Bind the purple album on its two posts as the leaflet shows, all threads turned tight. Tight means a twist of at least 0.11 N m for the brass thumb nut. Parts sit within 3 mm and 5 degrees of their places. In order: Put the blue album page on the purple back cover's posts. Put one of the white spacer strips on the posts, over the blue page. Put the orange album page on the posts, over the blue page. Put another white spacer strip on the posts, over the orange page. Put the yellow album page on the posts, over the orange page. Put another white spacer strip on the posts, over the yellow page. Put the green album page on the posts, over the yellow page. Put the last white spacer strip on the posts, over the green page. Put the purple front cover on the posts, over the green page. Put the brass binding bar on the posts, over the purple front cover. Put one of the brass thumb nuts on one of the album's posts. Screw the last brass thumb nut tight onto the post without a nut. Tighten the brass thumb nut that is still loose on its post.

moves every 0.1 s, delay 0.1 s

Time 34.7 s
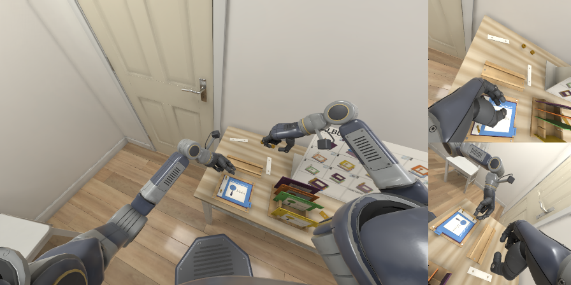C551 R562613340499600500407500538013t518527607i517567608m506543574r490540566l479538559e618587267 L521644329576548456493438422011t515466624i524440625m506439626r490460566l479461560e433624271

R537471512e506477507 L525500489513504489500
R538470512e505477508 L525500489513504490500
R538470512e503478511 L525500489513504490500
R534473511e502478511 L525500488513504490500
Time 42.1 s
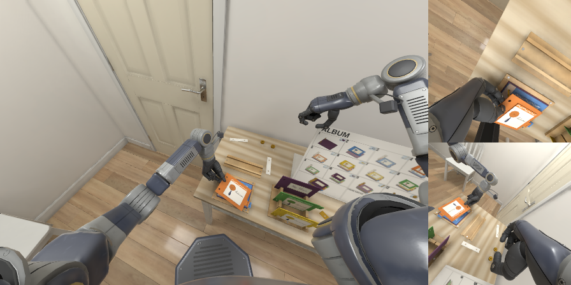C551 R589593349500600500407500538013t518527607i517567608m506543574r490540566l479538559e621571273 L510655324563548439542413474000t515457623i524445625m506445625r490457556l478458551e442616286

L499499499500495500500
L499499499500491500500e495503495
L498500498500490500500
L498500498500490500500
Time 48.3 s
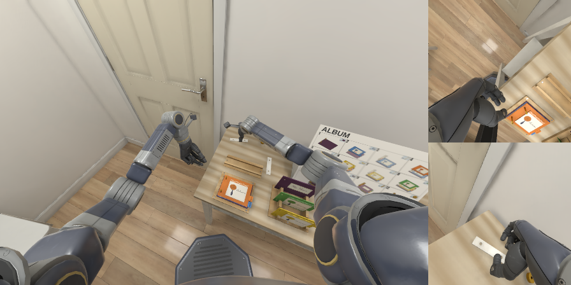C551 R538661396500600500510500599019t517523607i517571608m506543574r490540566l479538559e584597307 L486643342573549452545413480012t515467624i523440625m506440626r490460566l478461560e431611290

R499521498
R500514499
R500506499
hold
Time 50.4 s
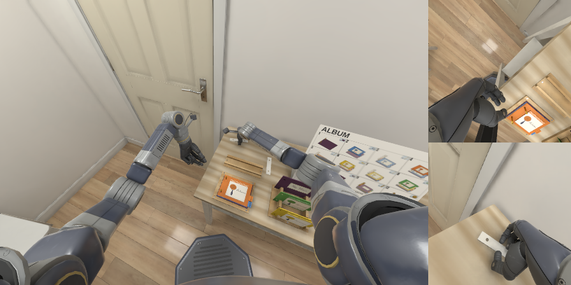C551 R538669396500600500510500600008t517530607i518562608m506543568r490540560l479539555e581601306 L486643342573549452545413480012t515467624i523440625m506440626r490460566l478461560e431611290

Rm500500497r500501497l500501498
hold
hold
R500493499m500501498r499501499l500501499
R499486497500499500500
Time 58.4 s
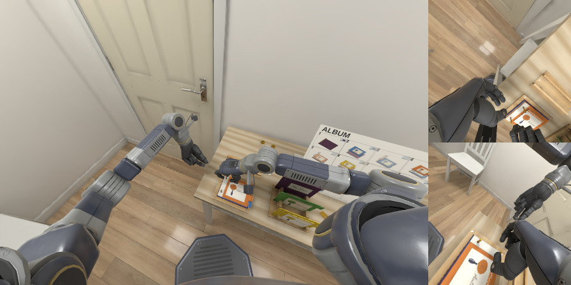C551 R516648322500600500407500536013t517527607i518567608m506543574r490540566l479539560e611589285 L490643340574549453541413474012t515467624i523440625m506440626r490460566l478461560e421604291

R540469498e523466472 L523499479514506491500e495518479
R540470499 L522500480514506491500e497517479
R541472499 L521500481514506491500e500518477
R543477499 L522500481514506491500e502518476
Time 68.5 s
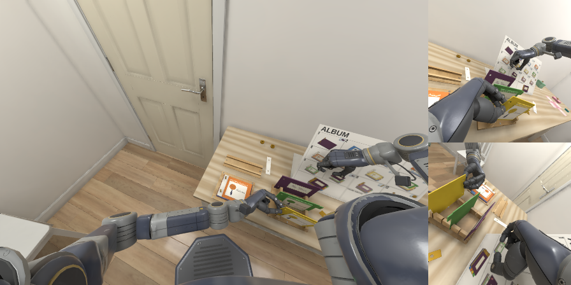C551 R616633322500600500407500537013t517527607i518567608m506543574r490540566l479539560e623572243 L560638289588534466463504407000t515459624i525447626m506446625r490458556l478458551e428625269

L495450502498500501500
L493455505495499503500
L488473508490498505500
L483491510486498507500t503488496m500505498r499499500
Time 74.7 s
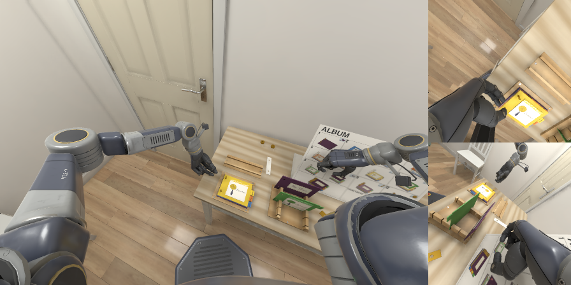C551 R616633322500600500407500537013t517527607i518567608m506543574r490540566l479539560e623572242 L499646330572549450544413477011t515466624i523440625m506440626r490460566l479461559e414572305

R499463499e503480500 L499463498e496479501
R499462498e503477501 L499462498e497477501
R499462499 L499462499
R499464499 L499464499
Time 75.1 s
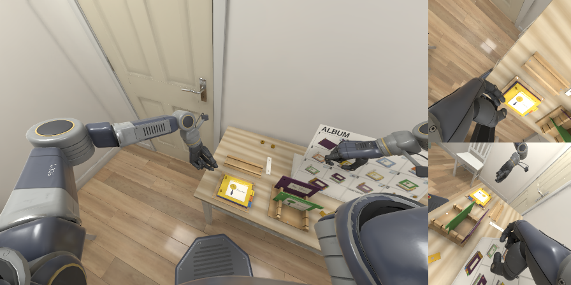C551 R616618322501600500407500537013t517527607i518567608m506543574r490540566l479539560e624564242 L499631330571549450544413477011t515466624i523440625m506440626r490460566l478461560e412563305

R499477499 L500477499
R499492499
hold
L499500499
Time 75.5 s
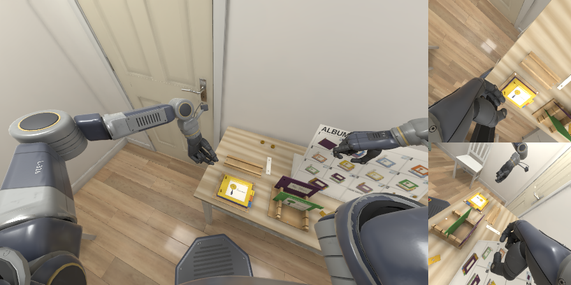C551 R616608322500600500407500537013t517527607i518567608m506543574r490540566l479539560e625560242 L499621330571549450544413477011t515466624i523440625m506440626r490460566l478461560e411558304

hold
B500498493
B500494481
B499490466
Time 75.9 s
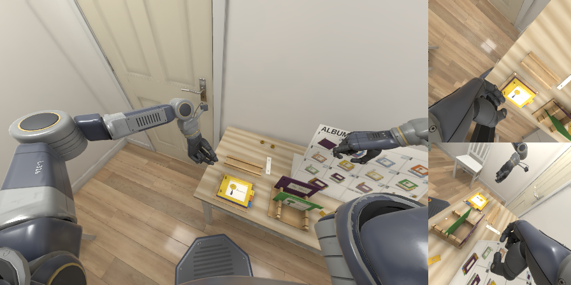C551 R616608322500600500407500537013t517527607i518567608m506543574r490540566l479539560e625560242 L499621330572549450544413477011t515466624i523440625m506440626r490460566l478461560e411558304

B499486453
B499483443
B499481436
B498479431
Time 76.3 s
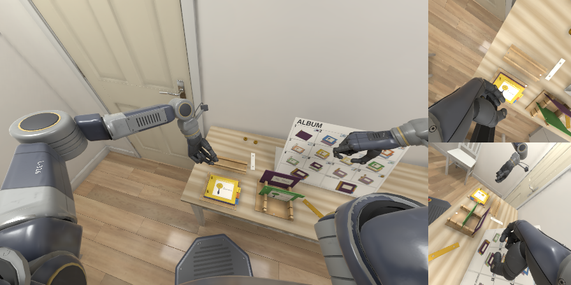C551 R616608322500600500407500537013t517527607i518567608m506543574r490540566l479539560e625560242 L499621330572549450544413477011t515466624i523440625m506440626r490460566l478461560e411558304

B498479429
B498480432
B498482437
B499484445
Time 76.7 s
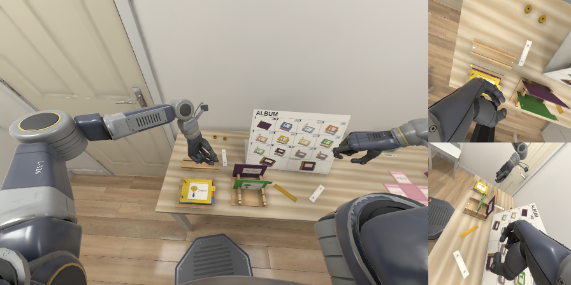C551 R616608322500600500407500537013t517527607i518567608m506543574r490540566l479539560e624560241 L499621330571549450544413477011t515466624i523440625m506440626r490460566l478461560e410558304

B499487455
B499490468
B500495483
hold
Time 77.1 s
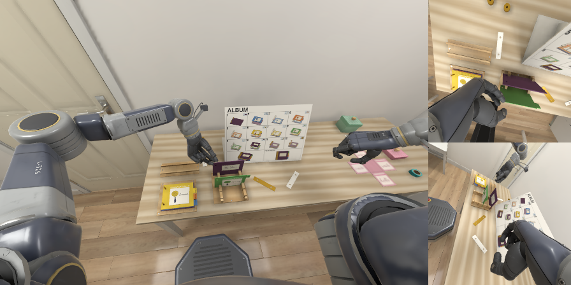C551 R616608322500600500407500537013t517527607i518567608m506543574r490540566l479539560e624560241 L499621330571549450544413477011t515466624i523440625m506440626r490460566l478461560e410558304

hold
L498490499 B500500500
L500482498
L502486498
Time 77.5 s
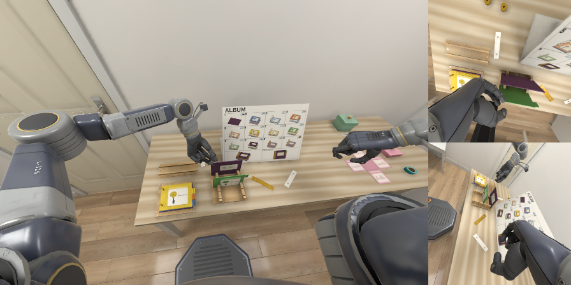C551 R616608322501600500407500537013t517527607i518567608m506543574r490540566l479539560e625560241 L499620330572549450544413478011t515466624i523440625m506440626r490460566l478461560e411558304

hold
hold
hold
hold
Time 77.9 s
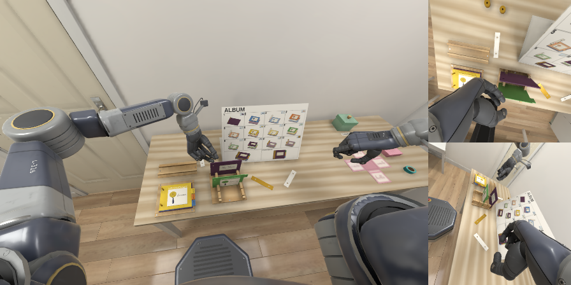C551 R616608322500600500407500537013t517527607i518567608m506543574r490540566l479539560e624561242 L499616330571549450544413477011t515466624i523440625m506440626r490460566l478461560e410556304

hold
Lt500502501i501498501m500501499
Lt499511503i500487503m499507494
Lt499527503i497471503m499518476
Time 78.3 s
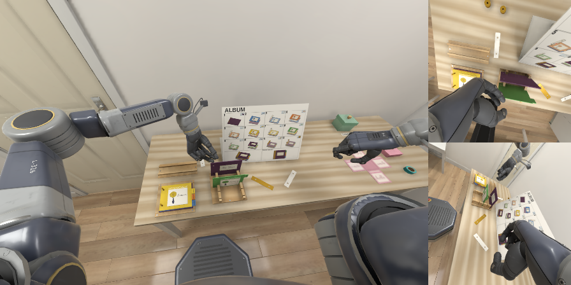C551 R616608322500600500407500537013t517527607i518567608m506543574r490540566l479539560e625560242 L499616330572549450544413477012t515467624i523439625m506440625r490460566l478461560e410556304

Lt500536500i494463499m500517460
Lt501534496i495470495m501506461
Li495484495m501500477
Li496493497
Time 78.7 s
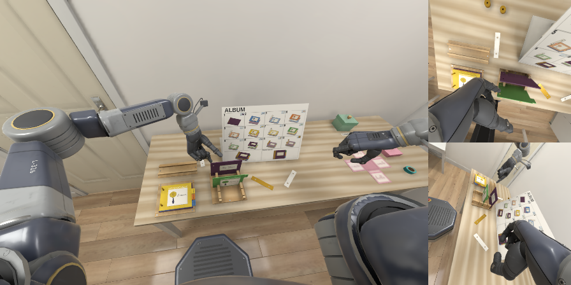C551 R616608322500600500407500537013t517527607i518567608m506543574r490540566l479539560e625560242 L499616330572549450544413477058t515503626i519402626m506458585r490460566l478461560e410556304

Lm500500496
Lm500499497
L498501502502504500500t500492501i500507500
L496503507506510499500t500488501i500511500
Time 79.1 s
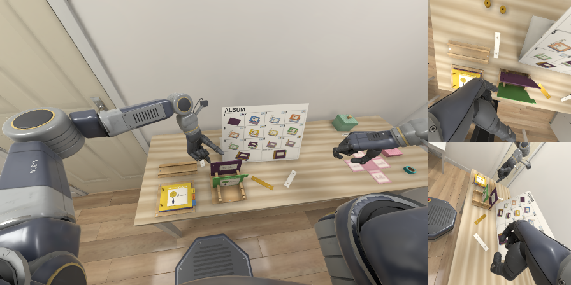C551 R616608322500600500407500537013t517527607i518567608m506543574r490540566l479539560e625560242 L499616330572549450544413477069t515512623i515399625m506457575r490460566l478461560e410556304

L495505510509514497500t500486500i500510499
L495506511510515497500t500489496i500510489
L494506511510515498500t500489489i501512482e504500502
L494505511509515498500t500488484i501510485
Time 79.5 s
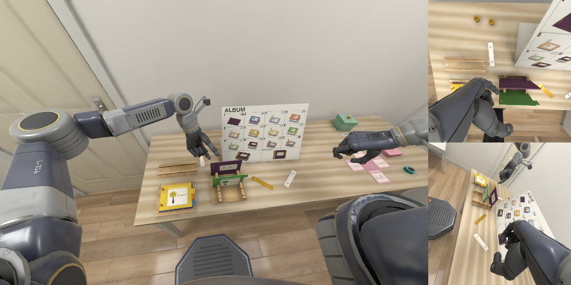C551 R616608322500600500407500537013t517527607i518567608m506543574r490540566l479539560e625560242 L497619335561554442534416457043t516494622i515416619m506456574r490460566l478461560e412558305

L494505511509515498500t500490487i501510493
L495506511510515498500t501488492i500504498
L495506511510515497500t501495497i501505499
L495506510509515497500t501496499
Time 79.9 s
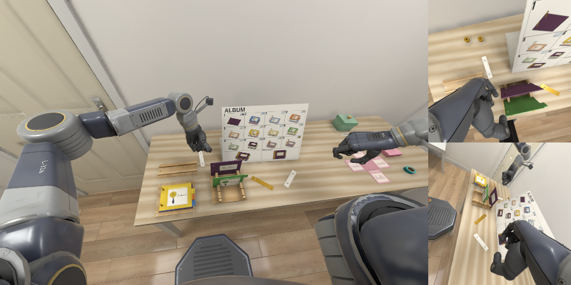C551 R616608322500600500407500537013t517527607i518567608m506543574r490540566l479539560e625561242 L494622339550560438521422441025t516482607i516427608m506456574r490460566l478461560e413560305

L494505510509515498500
L495505510510515498500t500498500
L495505510510515498500t499502500i500501500e502502501
L494505510510515498500t500498499i501505499m500500498r500500498l501499498e502503501
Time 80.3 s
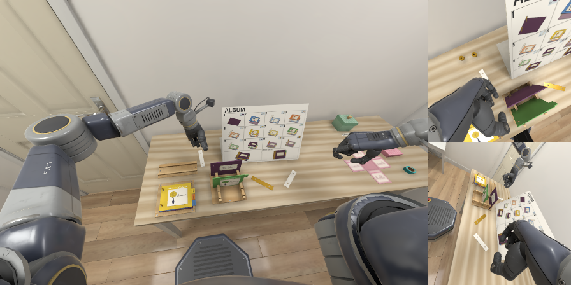C551 R616608322500600500407500537013t517527607i518567608m506543574r490540566l479539560e625561242 L492625345537568437503431428020t517478606i517429607m506456574r490460566l478461560e413562306

L494505510510515497500t500499500i500501500m500499500r500500499l501500500e500504500
L494506510509515497500t500496499i500503499m500500499r500500499l500500499
L494506510509515498500t500500501i499498501m500500501r500500501l500500501
L496506508510515498500
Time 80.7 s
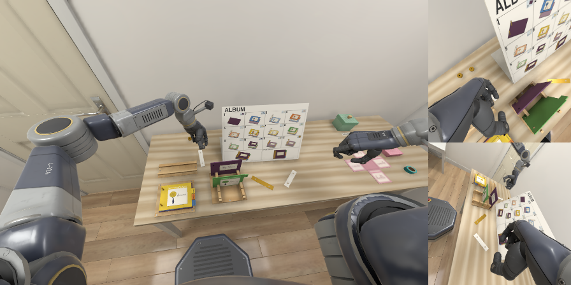C551 R616608322500600500407500537013t517527607i518567608m506543574r490540566l479539560e625560242 L489627350525576440482442420017t517476606i517432607m506456573r490460565l479461559e414563306

L496508507510515497500
L495509507510515497500i500499500
L496509506510515498500
L496510505509515498500
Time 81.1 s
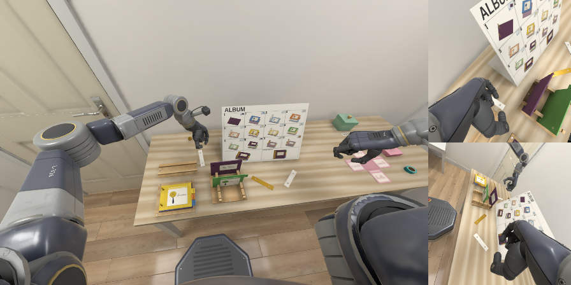C551 R616608322500600500407500537013t517527607i518567608m506543574r490540566l479539560e625560242 L487631354515583447461456419018t517476607i517430608m506456574r490460566l479461560e413567305

L497511504509515498500e500508498
L497512503510515498500e499507498
L497512503510515497500
L497512503509515497500
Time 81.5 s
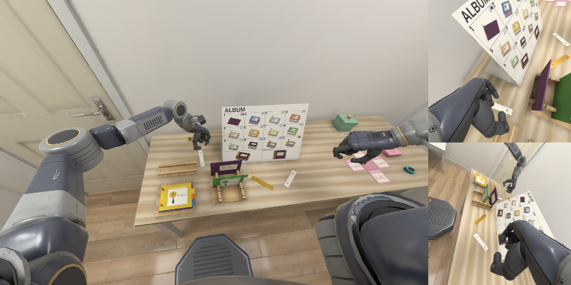C551 R616608322500600500407500537013t517527607i518567608m506543574r490540566l479539560e625560242 L486637357506590457441468425019t517477607i517430607m506456574r490460566l479461560e413572304

L496512503509515498500
L496512503510516498500
L497512503510516498500
L497512503510515498500
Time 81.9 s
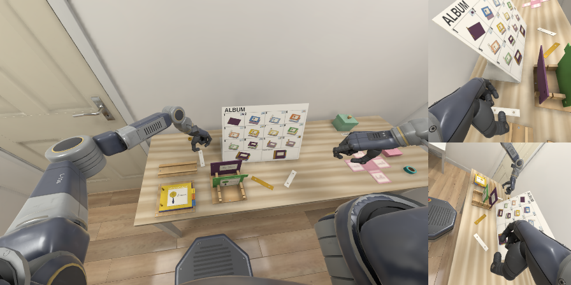C551 R616608322500600500407500537013t517527607i518567608m506543574r490540566l479539560e625560242 L484643359500595470424481438019t517477607i517430607m506456574r490460566l479461560e412578302

L497512503509515497500
L496512503509515497500e502510497
L496513502510515498500
L496513503510515498500
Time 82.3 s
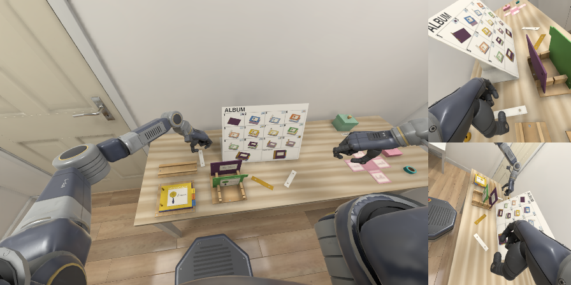C551 R616608322500600500407500537013t517527607i518567608m506543574r490540566l479539560e625560242 L483649362498599484411491456019t517477607i517430607m506456574r490460566l479461560e413583300

L497517503509515498500
L497524502508513498500
L498522501505509498500
L498511500
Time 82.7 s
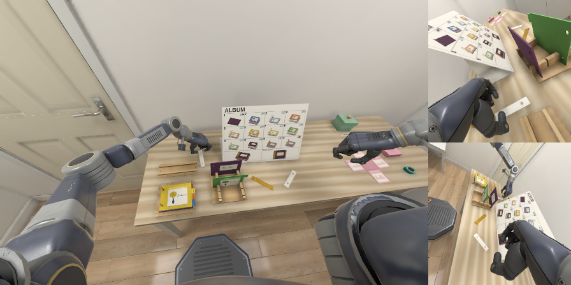C551 R616608322500600500407500537013t517527607i518567608m506543574r490540566l479539560e625561242 L482657364499600498403499476019t517477607i517430607m506456574r490460566l479461560e415590299

hold
L499499499501500500500
hold
hold
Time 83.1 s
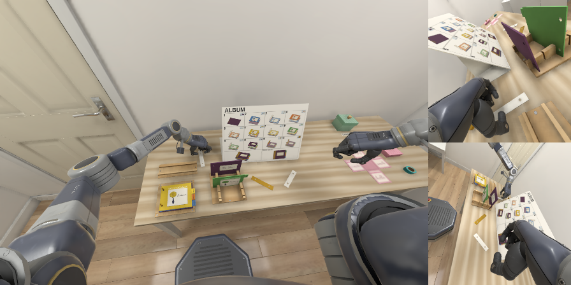C551 R616608322500600500407500537013t517527607i518567608m506543574r490540566l479539560e625561242 L481660364500600500402500479019t517477607i517430607m506456574r490460566l479461560e416592298

L499510499
L498521499500499500500
L498521498e508507500
L498514498
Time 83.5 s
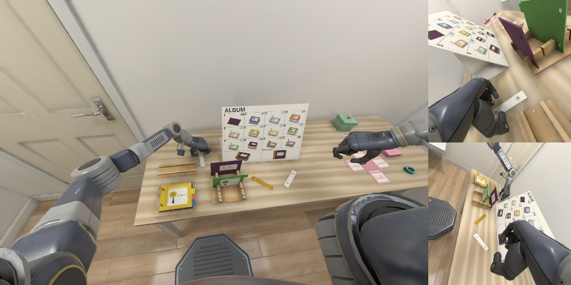C551 R616608322500600500407500537013t517527607i518567608m506543574r490540566l479539560e625561242 L481665364500600500402500479019t517477607i517430607m506456574r490460566l479461560e418594298

L499507499
L500501499
hold
hold
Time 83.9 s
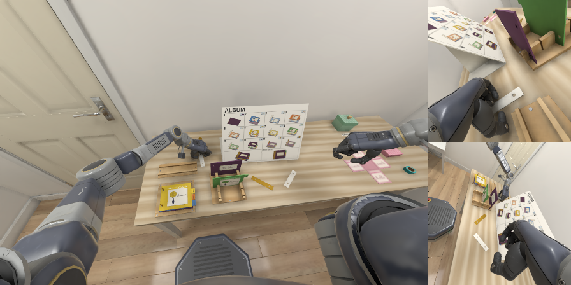C551 R616608322500600500407500537013t517527607i518567608m506543574r490540566l479539560e625561242 L481669364500600500402500478019t517477607i517430607m506456574r490460566l479461560e419595298

Lt500495500i500504501
L499500499t501495500
Li501505500
Li501505500
L499501499t500499500i500505500
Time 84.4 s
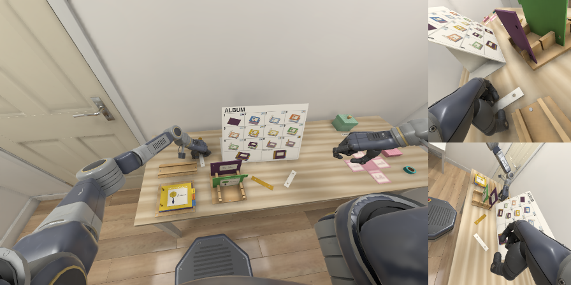C551 R616608322500600500407500537013t517527607i518567608m506543574r490540566l479539560e625561242 L481669364500600500402500478012t517472607i517434608m506456574r490460566l479461560e419595298

Lt500498499i500505500
Lt500497500i500505501
Lt500499500i500501500
Lt500496498i501504498m500500499r500500499l500500499
Lm500500497r500500497l500500497
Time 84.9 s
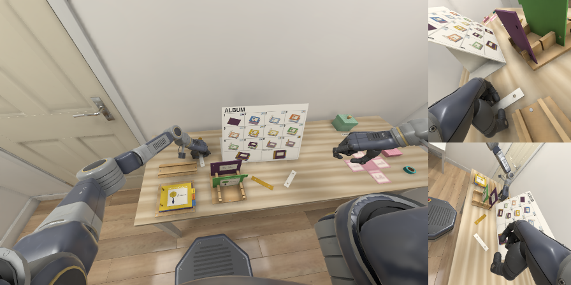C551 R616608322500600500407500537013t517527607i518567608m506543574r490540566l479539560e625561242 L481669365500600500402500478009t518471607i518438608m506456574r490460566l479461560e419595298

Lt500494497i501506497
L499500498i501507497m500500497r500500497l501500497
Lt500494497i501508497m500500497r500500497l501499498
Lt500493497i501509497m500500497l501499498
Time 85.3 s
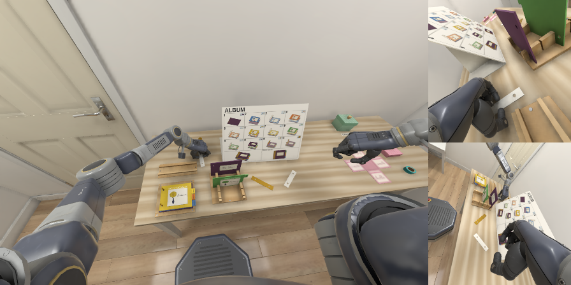C551 R616608322500600500407500537013t517527607i518567608m506543574r490540566l479539560e625561242 L481669364500600500402500478008t518470607i518438608m506456570r490460562l479461556e419595298

hold
L499498499t501492496i502510496m500500497r500499498l500499498
L499493499
L498486497t501490495i502511494m500499497r500499498l500499498
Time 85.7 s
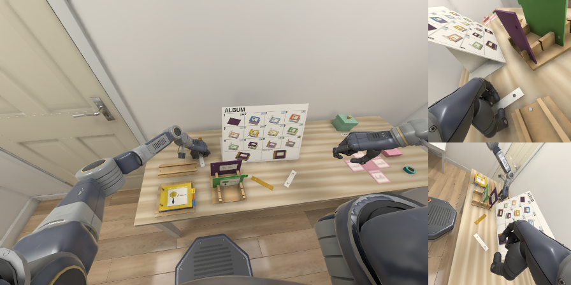C551 R616608322500600500407500537013t517527607i518567608m506543574r490540566l479539560e625561242 L481669364500600500402500478008t518470607i518438609m506456567r490459560l479459554e419595298

L493476489500501500500
L486468479t500489494i502512493m500499498r500499498
L479469471500501500500e462488482
L475474465500502500500m500500499r499499498l500500499e462490477
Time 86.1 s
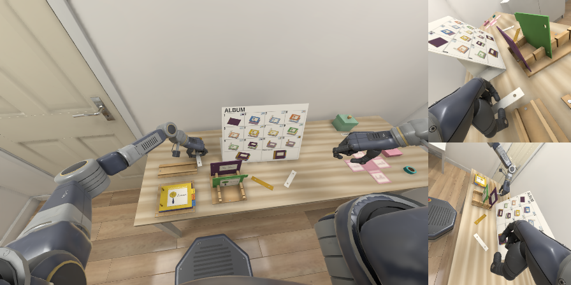C551 R616608322500600500407500537013t517527607i518567608m506543574r490540566l479539560e624561241 L477658358500600500402500479009t518470607i518438608m506455564r490458558l479459552e410592294

L473480462e464494472
L473486461499502500500e468497469
L472492460499503500500e472500466
L471497460e474501463
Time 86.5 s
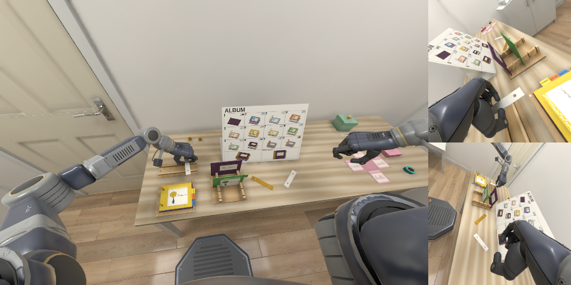C551 R616608322500600500407500537013t517527607i518567608m506543574r490540566l479539560e625561242 L465650342500600501402500482009t518470607i518438608m506455563r490458556l478459552e393589282

L471499459499502500500e477502460
L471499458499502500500e480500458
L471500459499502500500e482498457
L472501460499502500500e485498456
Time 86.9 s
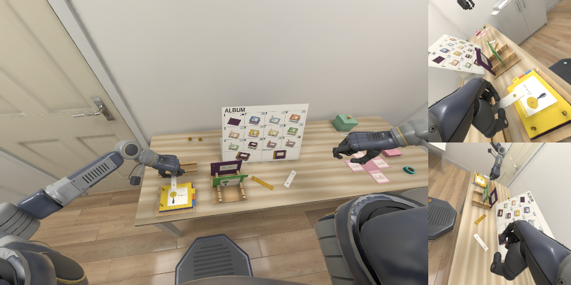C551 R616608322500600500407500537013t517527607i518567608m506543574r490540566l479539560e625561242 L453649324500600501401500485009t518470607i518438608m506455563r490458556l478459552e383590263

L474505463500502500500e491500459
L478510470500502500500e495501465
L487516482
L496518494
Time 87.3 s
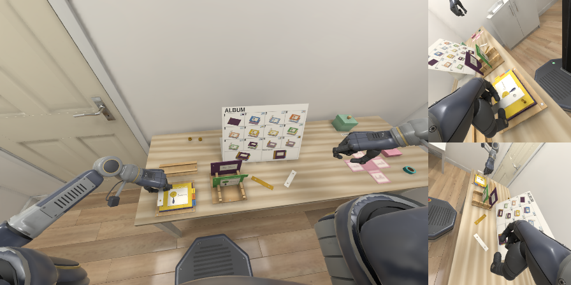C551 R616608323500600500407500537013t517527607i518567608m506543574r490540566l479539560e625561242 L443653309500600501401500488009t518470607i518438608m506455563r490458556l478459552e378590245

L500512500
L500504500
hold
hold
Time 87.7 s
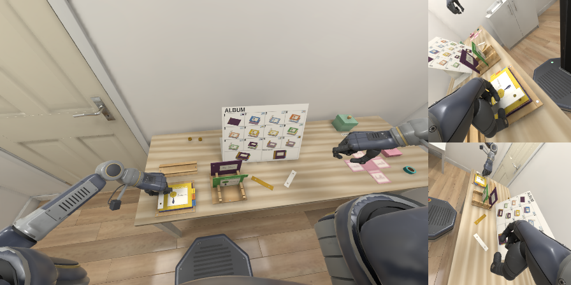C551 R616608323500600500407500537013t517527607i518567608m506543574r490540566l479539560e625561242 L442657309500600500401500488009t518470607i518438608m506455563r490458556l478459552e379592243

L499500499500502500500
L499501500500503500500
L499503500500502500500
L499505499
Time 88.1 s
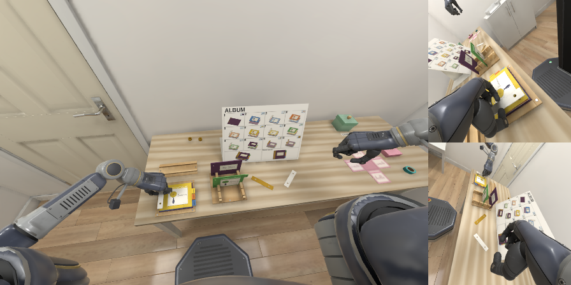C551 R616608323500600500407500537013t517527607i518567608m506543574r490540566l479539560e625561242 L442657309500600500400500490009t518470607i518438608m506455563r490458556l478459552e379592244

L500506499
L500506499
L499509499
L499511499
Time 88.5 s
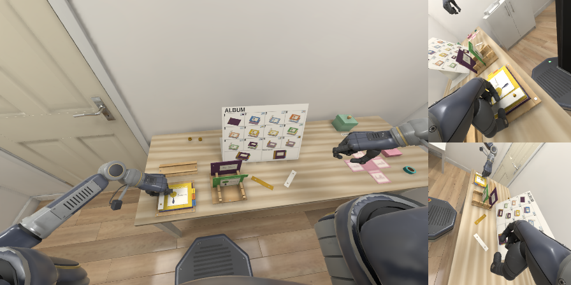C551 R616608323500600500407500537013t517527607i518567608m506543574r490540566l479539560e625561242 L442660309500600500400500491009t518470607i518438608m506455563r490458556l478459552e380593244

L500508499
hold
hold
hold
Lt499494497i501506497
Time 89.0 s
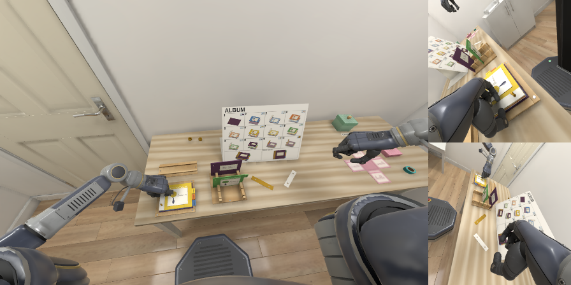C551 R616608323500600500407500537013t517527607i518567608m506543574r490540566l479539560e625561242 L442663309500600500400500491009t518470607i518438608m506455563r490458556l478459552e381595244

Lt501500500i500501500
Lt500502500i500499500
Lt500503500i500497500
Lt499504500i499495500m500500501
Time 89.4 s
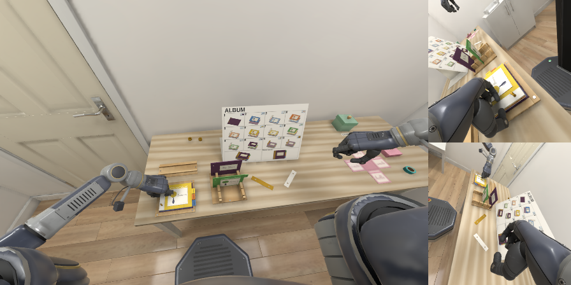C551 R616608323500600500407500537013t517527607i518567608m506543574r490540566l479539560e625561242 L442663309500600500400500491010t518472607i518438608m506455563r490458556l478459552e381595244

Lt499501500m500501505r500501504l500501504
Lt500500499i500498499m500500506l500501503
Lt500499499m500500506r501503504l501503504
Lm500500505r500501505l501502503
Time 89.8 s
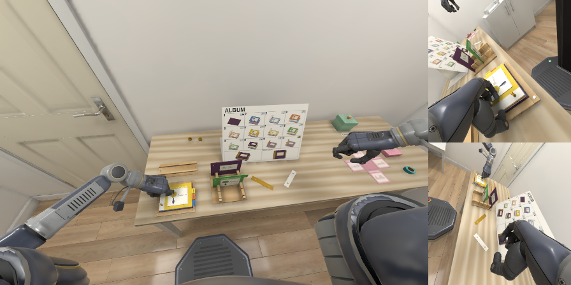C551 R616608323500600500407500537013t517527607i518567608m506543574r490540566l479539560e625561242 L442663309500600500400500491014t518474607i517433608m506456569r490459560l478460555e381595244

L499499499m500501504l501501503
L499493499m500501503r500499503
L499484499r500500502l500500502e495490502
L500477499
